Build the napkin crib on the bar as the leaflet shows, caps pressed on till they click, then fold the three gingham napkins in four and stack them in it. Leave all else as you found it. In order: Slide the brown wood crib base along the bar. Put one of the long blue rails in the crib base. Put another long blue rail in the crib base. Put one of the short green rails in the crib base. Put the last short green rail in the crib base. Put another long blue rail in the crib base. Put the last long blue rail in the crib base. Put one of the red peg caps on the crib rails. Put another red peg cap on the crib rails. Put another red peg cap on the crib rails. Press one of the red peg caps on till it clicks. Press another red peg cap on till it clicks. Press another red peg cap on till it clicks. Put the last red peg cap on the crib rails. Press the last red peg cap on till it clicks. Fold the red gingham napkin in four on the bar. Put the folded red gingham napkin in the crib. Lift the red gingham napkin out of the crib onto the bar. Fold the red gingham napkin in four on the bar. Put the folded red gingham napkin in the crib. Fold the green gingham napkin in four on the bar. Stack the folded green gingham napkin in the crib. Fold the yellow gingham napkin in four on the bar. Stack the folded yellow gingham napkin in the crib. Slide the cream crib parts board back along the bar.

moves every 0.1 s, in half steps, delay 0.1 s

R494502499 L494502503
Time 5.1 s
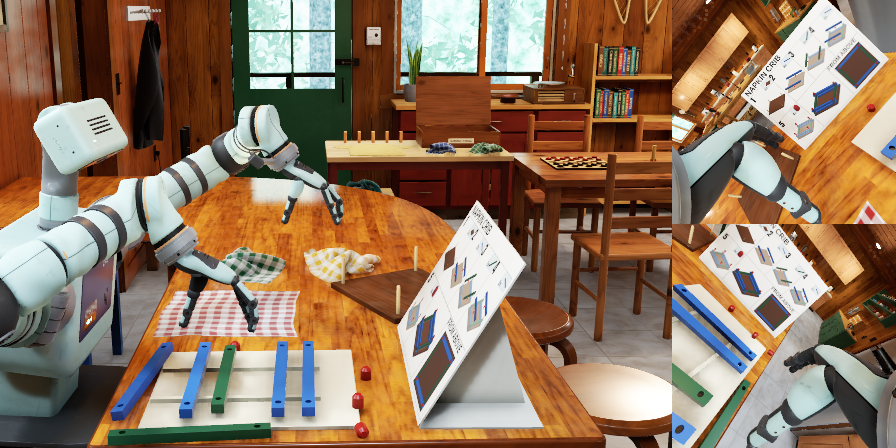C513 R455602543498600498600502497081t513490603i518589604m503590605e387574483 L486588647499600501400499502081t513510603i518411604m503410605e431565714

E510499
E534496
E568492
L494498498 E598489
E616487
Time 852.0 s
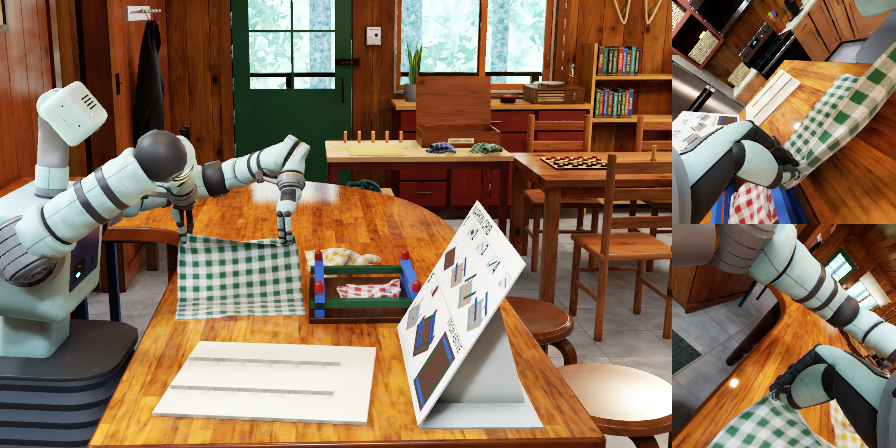C513 R412615715500600500503500600000t511536604i518539604m503538605e412551621 L469615713500600500499500600000t512469605i518461605m503461605e413593782

L491498495e516462470
L491500495500502500500e519460464
Le521468462
hold
hold
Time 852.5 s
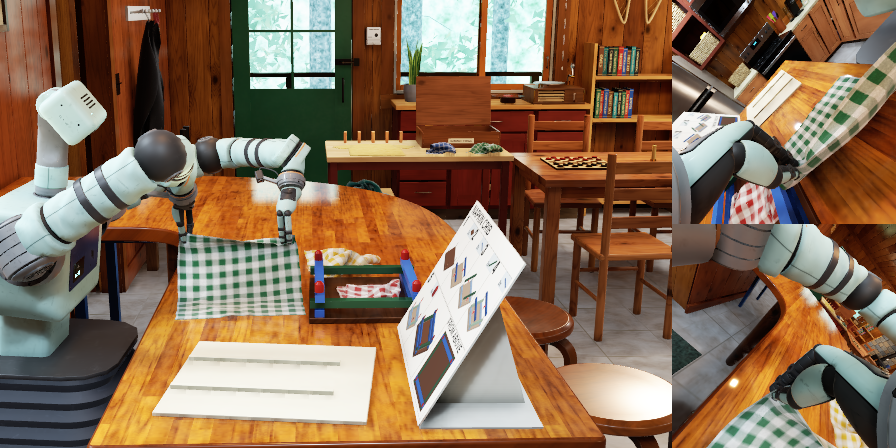C513 R411615715500600500503500600000t511536604i518539604m503538605e412551621 L469615713500600500499500600000t512469605i518461605m503461605e409578783

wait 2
L490502497
R492500497 L491504495
R493502489500498498500 L491506489500500500500
R496504481 L492510483
R497504475500496500500 L494514481502498500500
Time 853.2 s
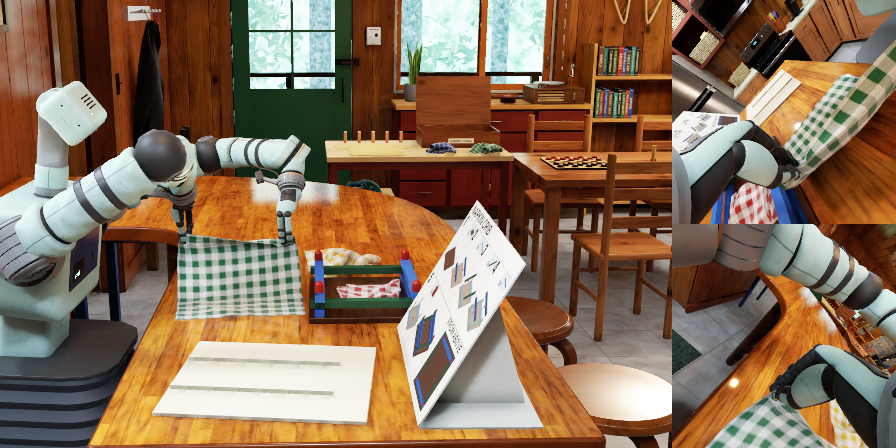C513 R411615714500600500502500600000t511536604i518539604m503538605e412551620 L469615712500600500499500600000t512469605i518461605m503461605e409578783

R498504471500496500500 L495516479
R496506469500496500500 L495516477500498500500
R496506469500496498500 L495516479500496500500
R496508471500496498500 L495514479
R495510473500496500500 L495514477500498498500e536514454
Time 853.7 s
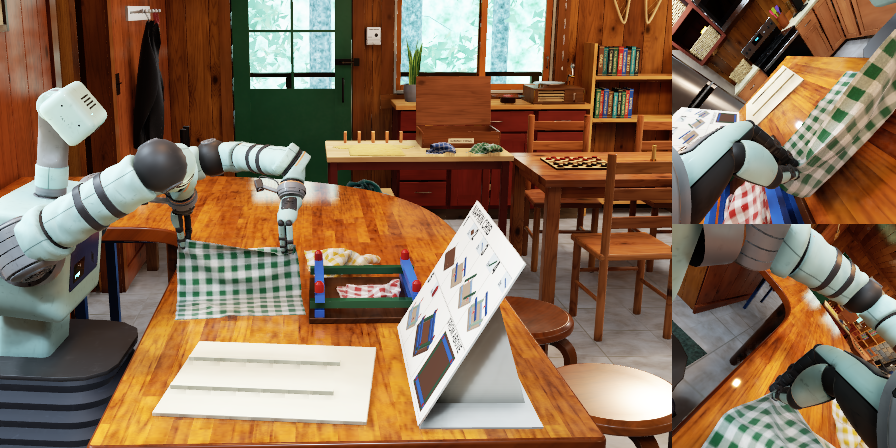C513 R412616706500600500498500600000t510536604i518539604m503538605e413554612 L470619708499600500496500600000t512469605i518461605m503461605e411579781

R497510473500496500500 L495516477500498498500e534516456
R498510471500496500500 L495516479500498500500
R498512471500496500500 L495516479500498500500
R497514473498496498500 L495516477500498500500
R497514475498496498500 L495514477502498498500
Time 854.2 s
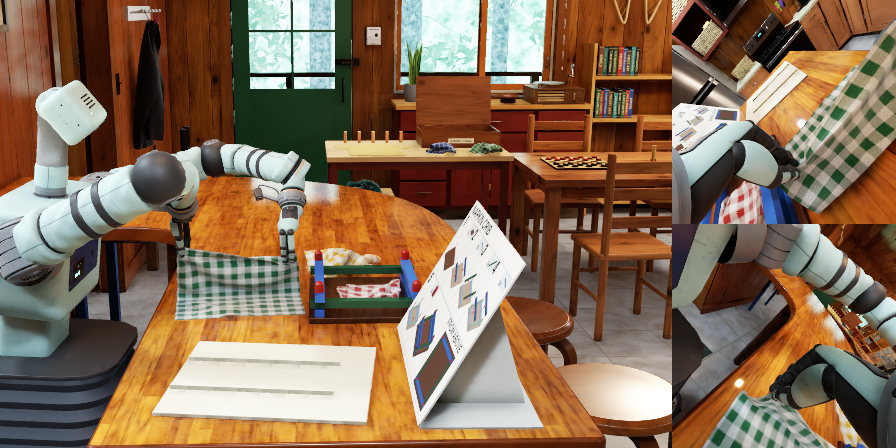C513 R413619698500600501494499600000t510536604i518539604m503539606e414558604 L470623703500600500493500600000t512469605i518461605m503461605e413579778

R495516475 L493514479
R495518475500498500500 L493514479500500500500
R495518477 L493516477500500500500
R497518477 L495516477
R497520477498498500500 L493516479500500500500
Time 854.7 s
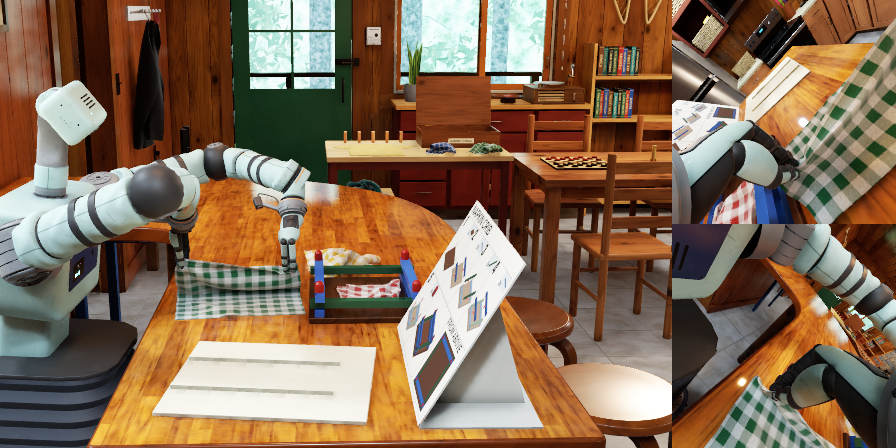C513 R414623691500600500491500600000t510536604i518539604m503539606e414562597 L471627698500600500491500600000t512469605i518461605m503461605e416581775

R497520477 L493514479
R495520479 L493514479500500498500
R495520479500500498500 L493516479
R495522479 L493518479
R497524479 L491518479
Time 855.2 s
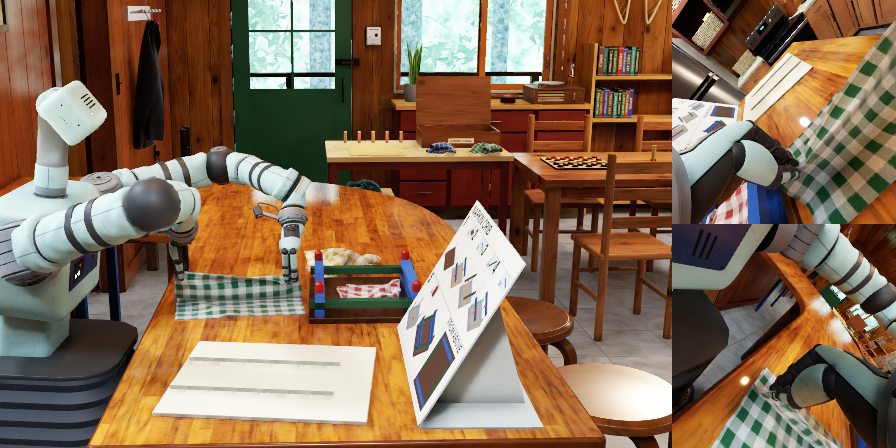C513 R414628685500600500489500599000t510536604i518539604m503539606e414566591 L472631693500600500489500599000t512469605i518461605m503461605e418583772

R497524479498500500500 L490518481
R494522481 L492518481
R494524481 L490518481
R494526481 L490518481
R494524483 L490516483
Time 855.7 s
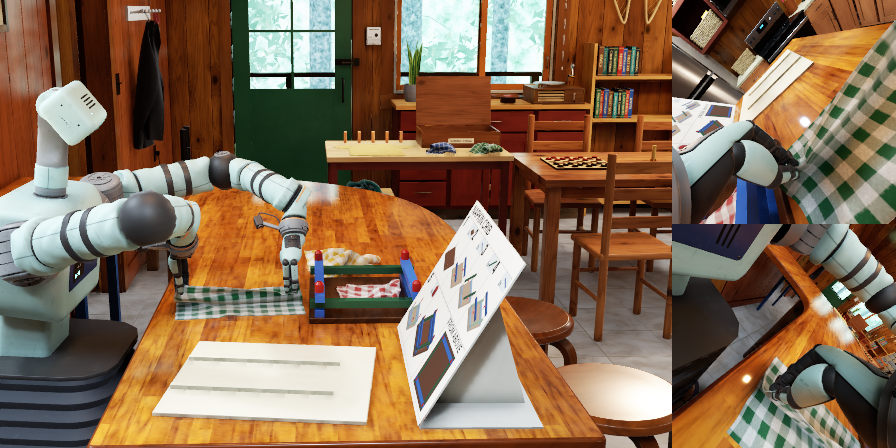C513 R415634678500600500489500599000t510536604i518539604m503539606e413571585 L473636688500600500489500599000t512469605i518461605m503461605e420585769

R494522487 L490514485
R493518491 L490512487
R493514493 L487510490
L487506492
R492504501
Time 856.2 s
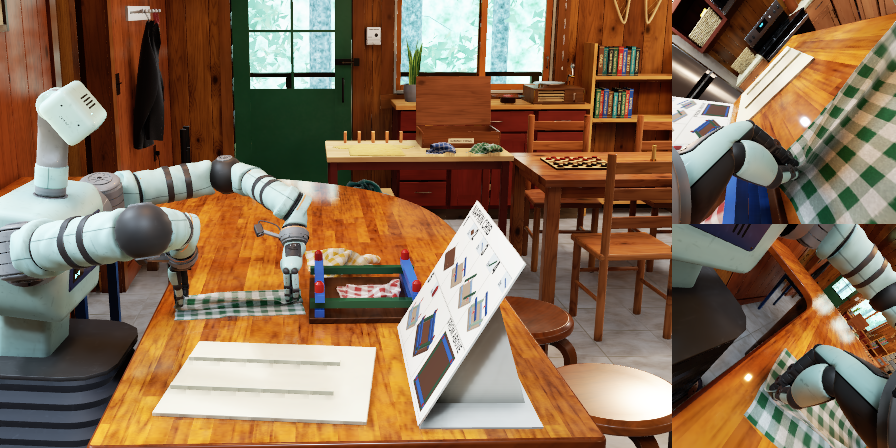C513 R416639674500600500489500599000t510536604i518539604m503539606e412575581 L473639685500600500489500599000t512469605i518461605m503461605e422587766

hold
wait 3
R494504501t505524488i498485492m502492495 Lt504472487i497516492m501508495
Rt504509495i500500499m501503498 L487502494t502487495i499502498m500496499
R492504499t503490500i501515502m500517501 L487502492t501507499i500484502m500486500
R492504497t503482501i501521502m501517500 L487502492t500515500i500478501m500479500
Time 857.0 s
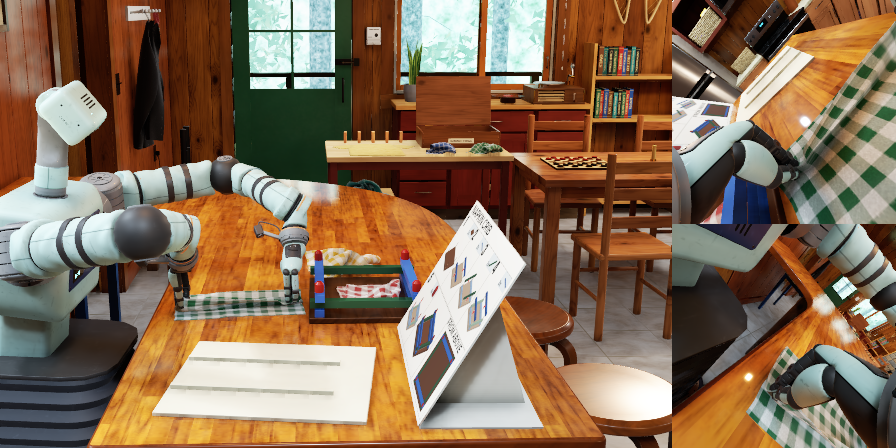C513 R416639674500600500489500599000t510537604i518539604m502540606e412575581 L473640685500600500489500599000t512469605i518460605m504460606e422587766

R494504497t503478501i499521500m502513499 L487502492t500518500i499478499m500480500
R496504498t501486501i499512499m501510499 L487502492t500512501i500487499
R496504498t500495500i499504499m501505500 L487502492t500505500m500495500
R494504497 L487502492i500499500
R494504497 L489502493t500499500
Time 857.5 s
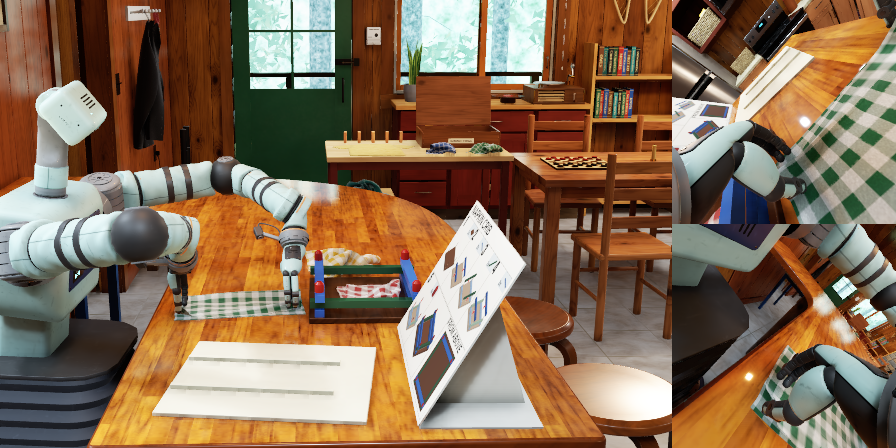C513 R416639672500600500489500599031t513517604i518561605m504560605e411576579 L473640683500600500489500599035t513485605i518437605m503437605e422587765

R494504497 L489500493
R494504497 L487500490
R494502497 L487502490
R494502497 L487502492
R494504497 L487502492
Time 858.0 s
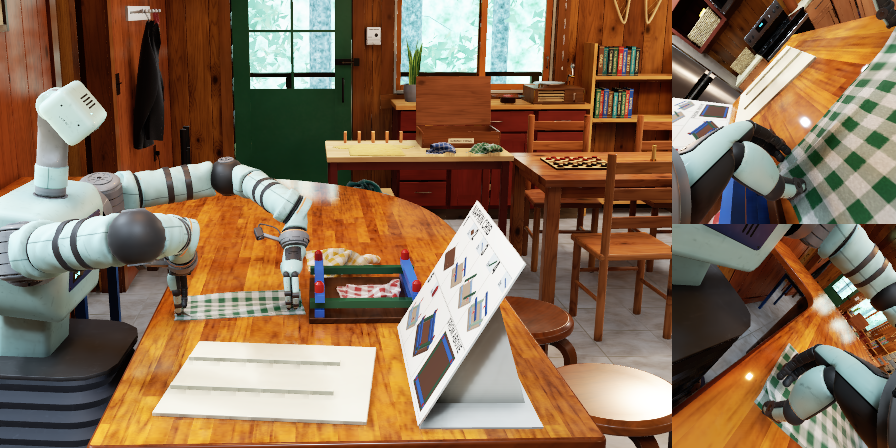C513 R416640671500600500489500599031t513517604i517561605m504561605e410576578 L473640682500600500489500599034t513484605i518437605m503437605e423587764

R494504497 L487502492
R494504499
R494504499 L487502494
hold
hold
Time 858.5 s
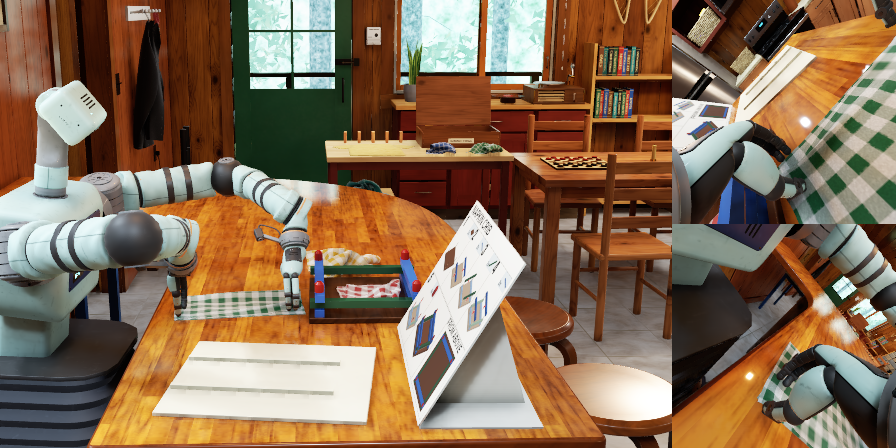C513 R416640669500600500489500599031t513517604i517561605m504561605e409576576 L473641681500600500489500599034t513484605i518437605m503437605e423588763

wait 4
R495504505 L486500498
hold
hold
hold
R494496501t500494500i500506500m500506500 L484498496502502500500
R494490501t500489500i500511500m500512500 L484494496
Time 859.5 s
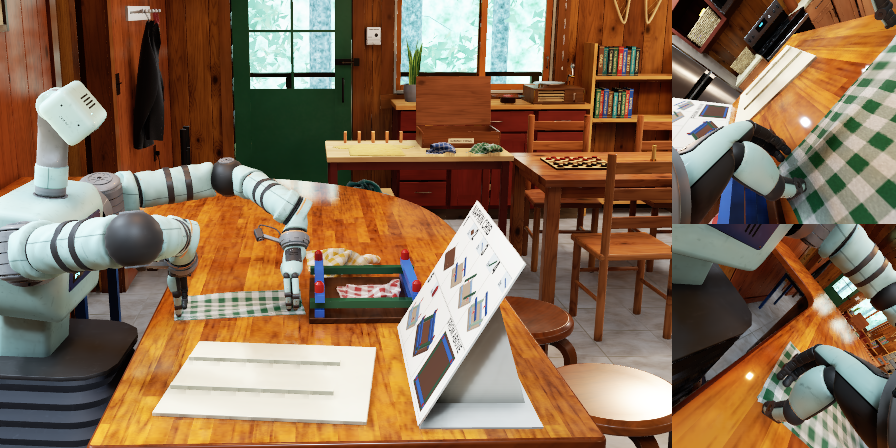C513 R416640670500600500489500599031t513517604i517561605m504561605e410577577 L473641681500600500489500599034t513484605i518437605m503437605e423588763

R494484501t500489500i500511500 L486492496504502501500
R496480501e503506504 L486490496
R496480501500502500500 L486488496504504501500e515508458
R496482501500504500500 L486488496504502501500e515508458
R496486499500506498500 L485486494504502499500
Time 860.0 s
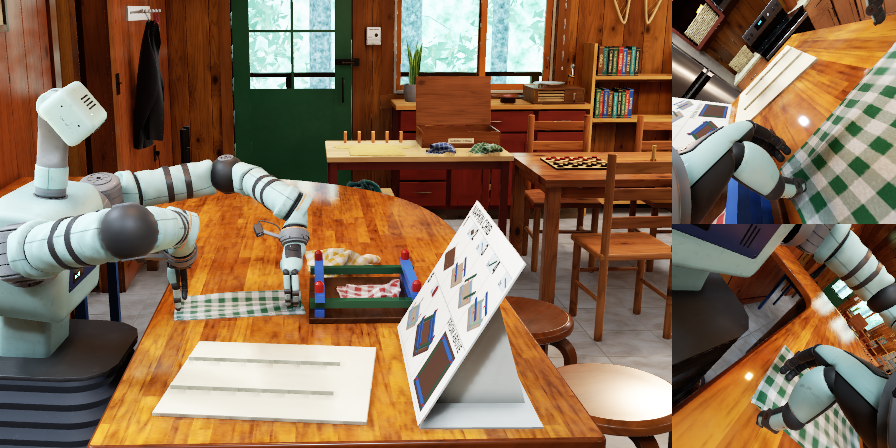C513 R416635669500600500489500599053t513506604i517572605m504572605e408573576 L473638682499600502489498599034t513484605i518437605m503437605e423585762

R498492500500508498500 L484490496
R500496500498508500500 L484490498506502501500
R500496500498508500500 L484492500
R498496500500510500500 L482496502506502501500
R498496500500508500500 L480496501
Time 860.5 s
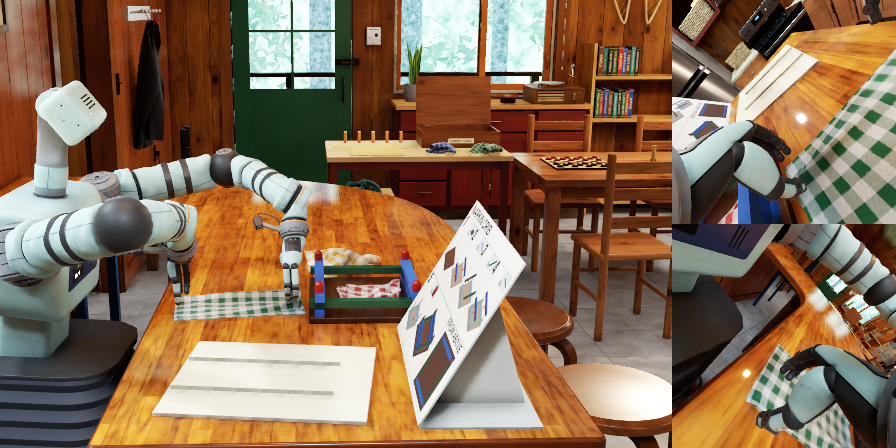C513 R417632668500600500496500600054t513506604i517573605m504573605e406570575 L473635682499600506488494599034t513484605i518437605m503437605e423582761

R498496500500508500500 L477496503504502501500
R498496500498510498500 L477498505506504501500
R498496500498510498500 L479498503506504501500
R498496502500508500500 L479498503506502501500
R498498502500508500500 L479500505
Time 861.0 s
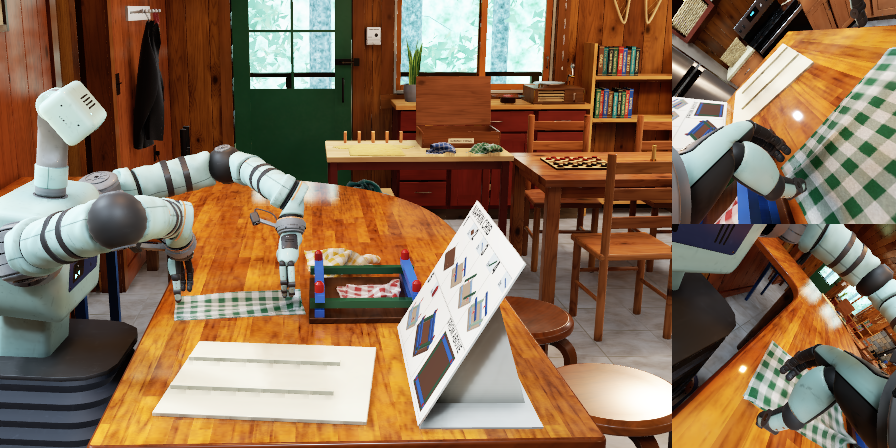C513 R418630667500600500504500600054t513506604i517573605m504573605e404568574 L471633684498600510489490599034t513484605i518437605m503437605e422579762

R498500500500508500500 L481500506504502499500
R498500500500508500500 L483500506506500499500
R500500502500508500500 L483502506
R500500502500508500500 L483506506
R500500502498508500500 L487510506502502500500
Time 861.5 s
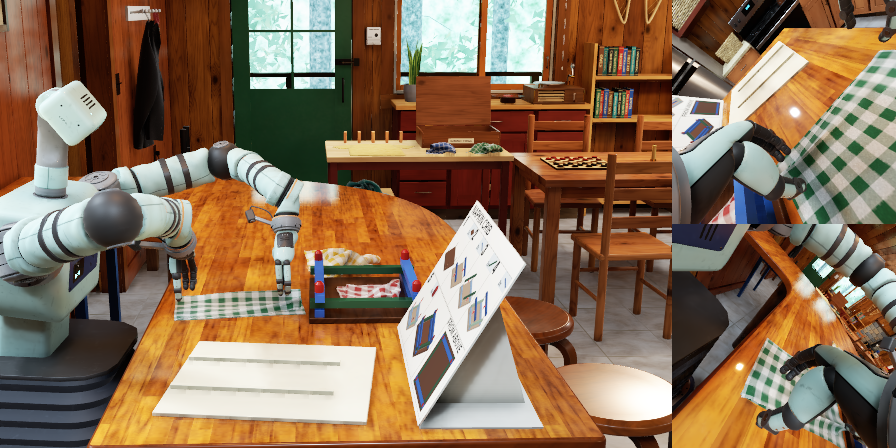C513 R420629666500600501511499599054t513506604i517573605m504573605e403567573 L469633686499599514488486598034t513484605i518437605m503437605e421578763

R498500500498508502500 L489510505
R498500500500510502500 L490510503
R500500500500510500500 L490512501
R498500502500508500500 L492512497
R498500502500508500500 L493512495
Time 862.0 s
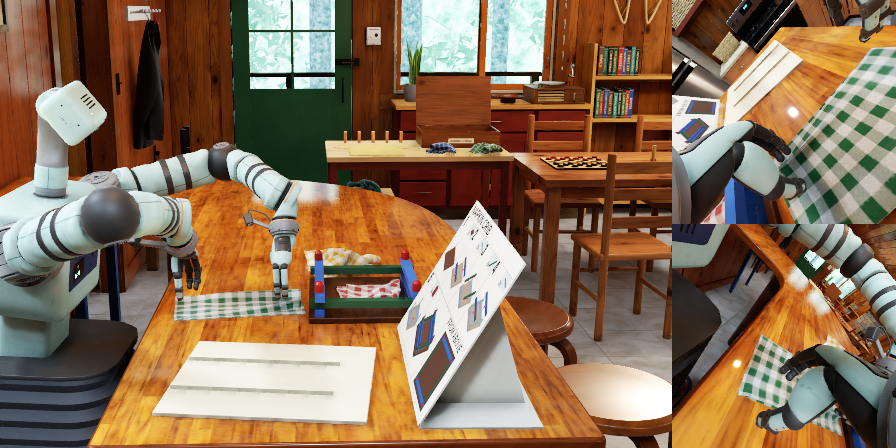C513 R421629666498600501519500598054t513506604i517573605m504573605e402566572 L467636687498599514489486598034t513484605i518437605m503437605e421579764

R500500500500508500500 L493512493
R500500500500508500500 L495512493
R498500502500508500500 L495510493
R498500502498508500500 L495508491
R498500500498508502500 L495508491
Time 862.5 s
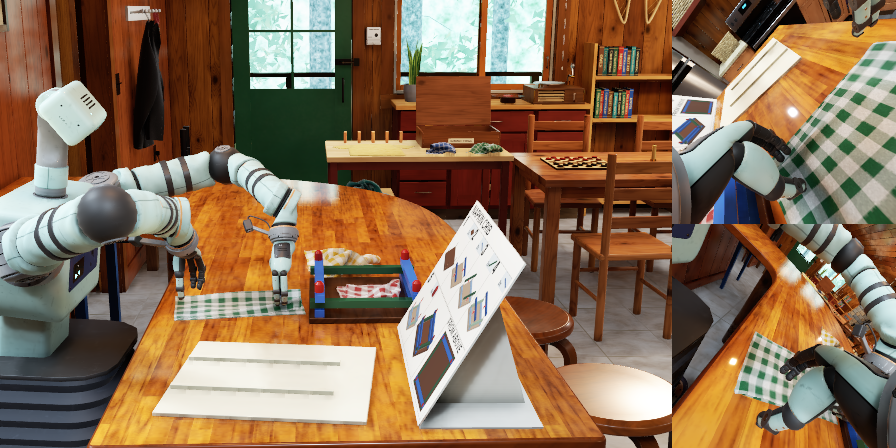C513 R422628665498600501527499596054t513506604i517573605m504573605e401565572 L467639685498599514489486598034t513484605i518437605m503437605e422580763

R498502502500508502500 L495508491
R498502502500506500500 L495506491
R498500502500504500500 L495504495
R496500501500504500500 L494502497
hold
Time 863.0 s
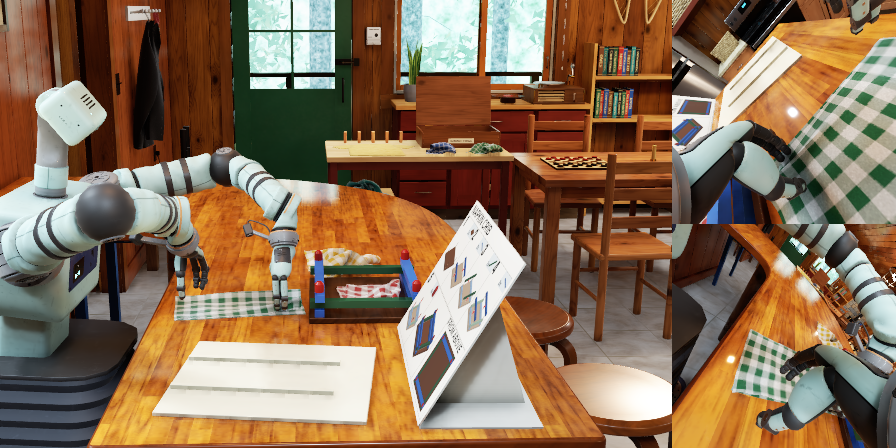C513 R423628664496600501532500595054t513506604i517573605m504573605e400565572 L467641683498599514489486598034t513484605i518437605m503437605e423581761

hold
hold
L494502501498500500500
hold
L494502501496500499500
L494500501494500499500
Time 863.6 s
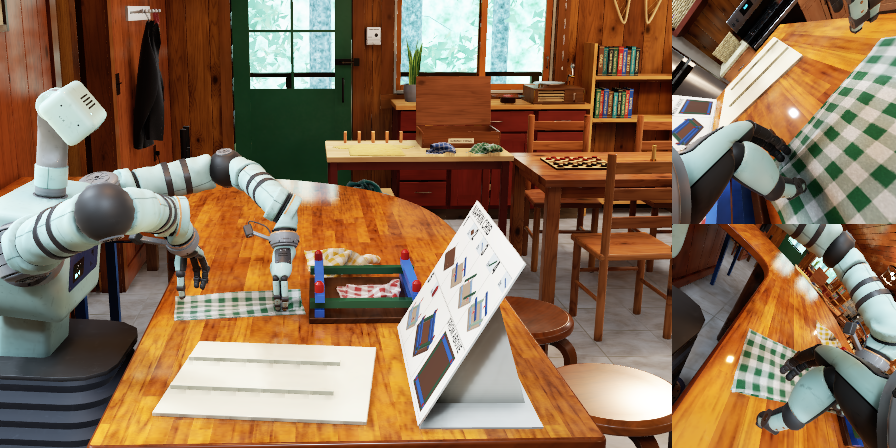C513 R423628664496600501533500594054t513506604i517573605m504573605e400564571 L468641683498599513489487598034t513484605i518437605m503437605e423582762

L494502503494500497500
L494502501494500497500
L494502501494500499500
L494502503494500499500
L494502503494500499500
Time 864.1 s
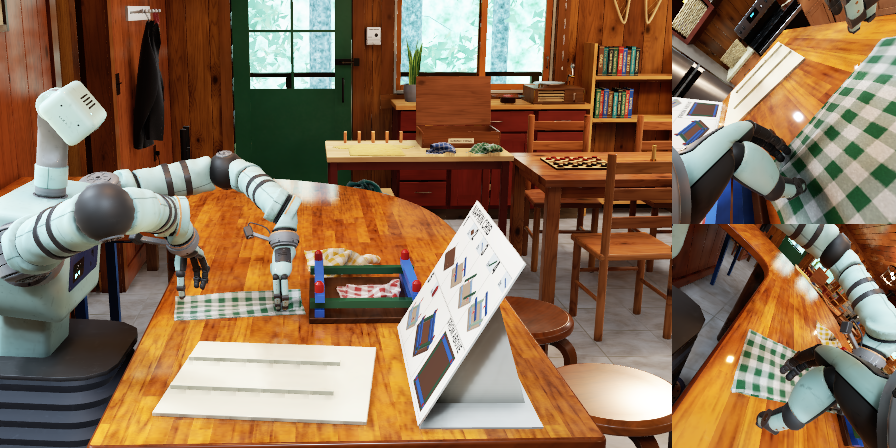C513 R423628664496600501533500594054t513506604i517573605m504573605e400564571 L468641683499600507489493599034t513484605i518437605m503437605e422584764

L494502501494500499500
L494502501494500497500
L496502501494500497500
L496500501494500499500
L494500501
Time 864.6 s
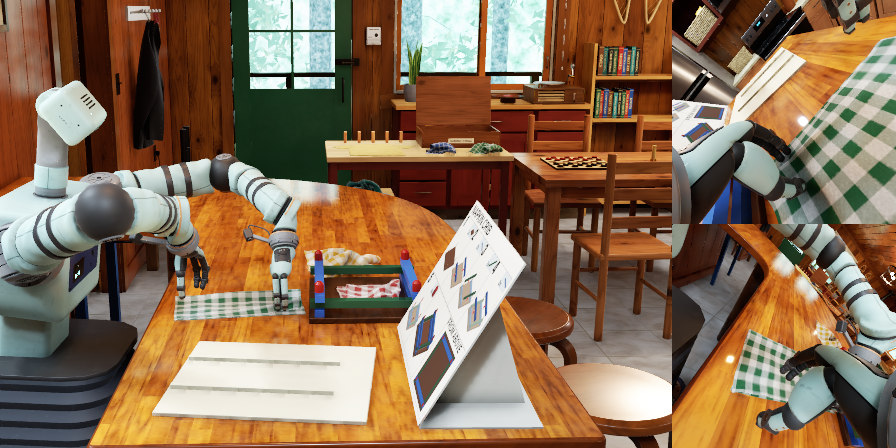C513 R423628664496600501533500594054t513506604i517573605m504573605e400564571 L468642684500600501489499599034t513484605i518437605m503437605e421586767

L494502501498500500500
L496502501498498498500
L496500501498498498500
hold
hold
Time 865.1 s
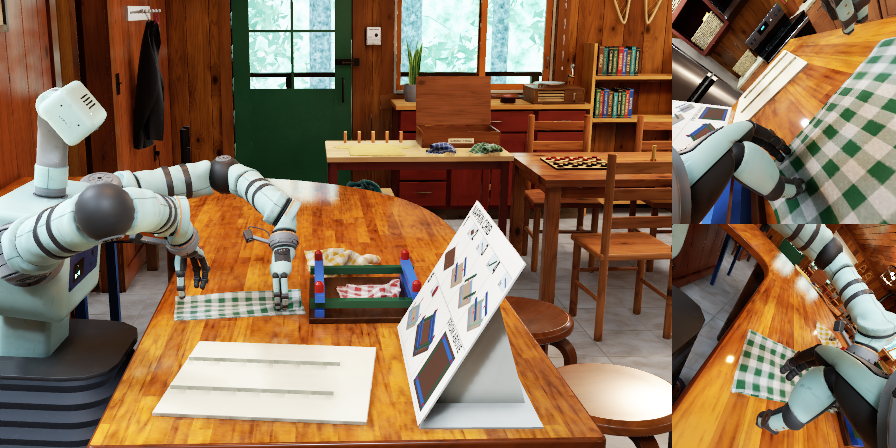C513 R423628664496600501533500594054t513506604i517573605m504573605e400564571 L467642684500600498488502599034t513484605i518437605m503437605e420587769

hold
L496502499
L496504499
hold
L494500499
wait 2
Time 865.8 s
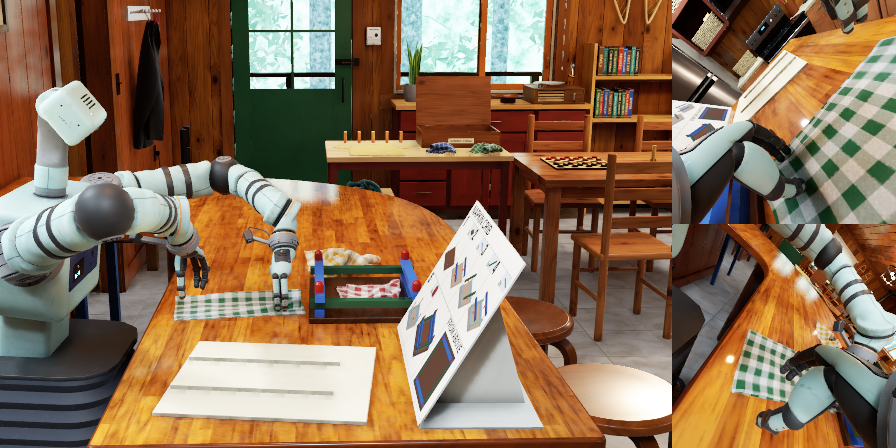C513 R423628664496600501533500594054t513506604i517573605m504573605e400564571 L467642684500600497488503599034t513484605i518437605m503437605e420588769

hold
L496500499t500505500i500495500m500495500
L496502498t500508500i500492500m500492500
L497502494
L495500493
L495500493i500499500
L497500494
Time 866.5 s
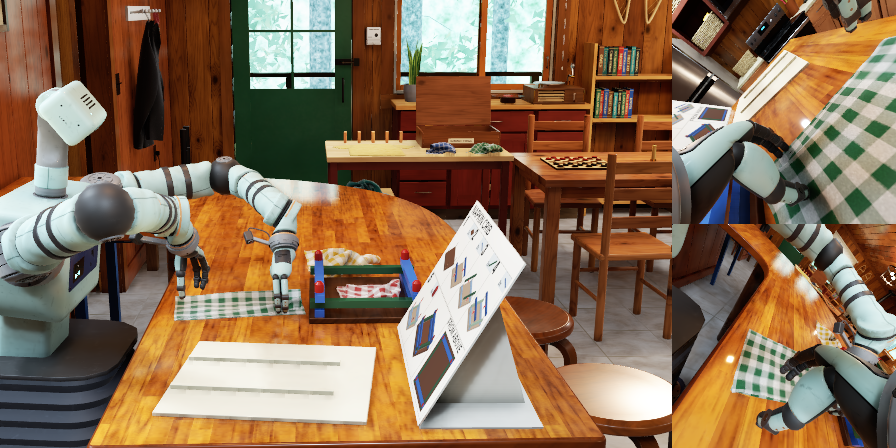C513 R423628664496600501533500594054t513506604i517573605m504573605e400564571 L468642683500600497488503599049t513491605i518430605m503430605e421588768

L497500496
hold
L494502499
hold
hold
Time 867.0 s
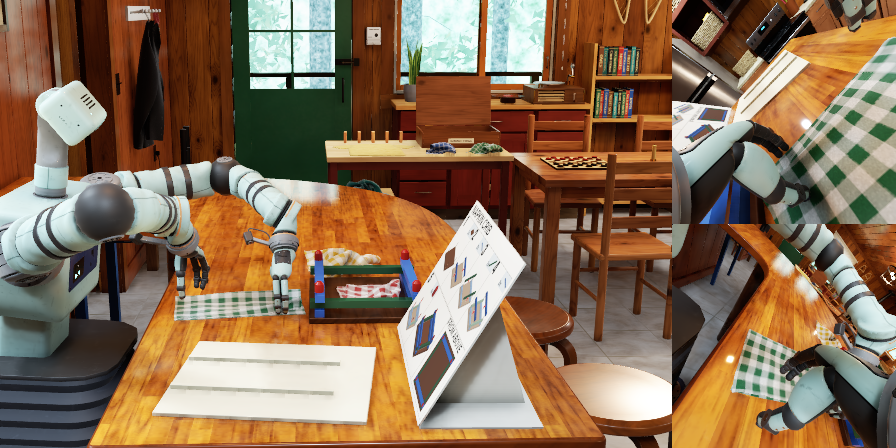C513 R423628664496600501533500594054t513506604i517573605m504573605e400564571 L468642682500600497488503599049t513492605i518429605m503429605e421588767

hold
L494496501502500500500
L494492503504500501500
L491488507504500499500
L487488508504500499500
L484492512
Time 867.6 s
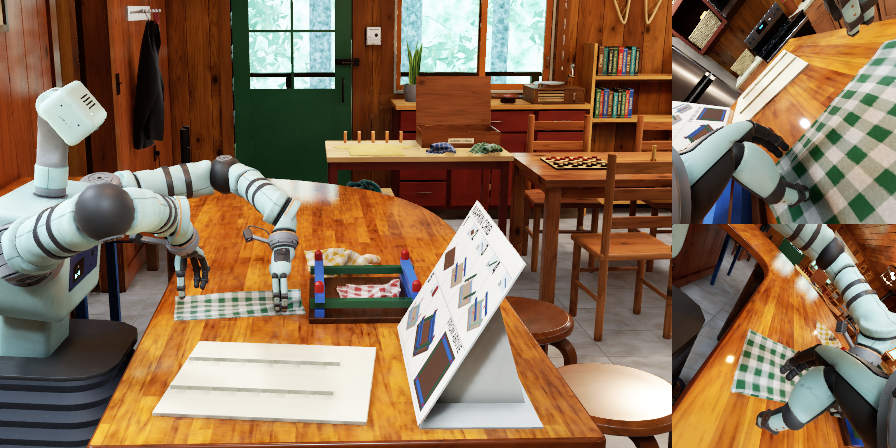C513 R423628664496600501533500594054t513506604i517573605m504573605e400564571 L467641682500600499489501599049t513492605i518429605m503429605e421587767

L486498514
L488506513
L491512509
L491512505
L494510501
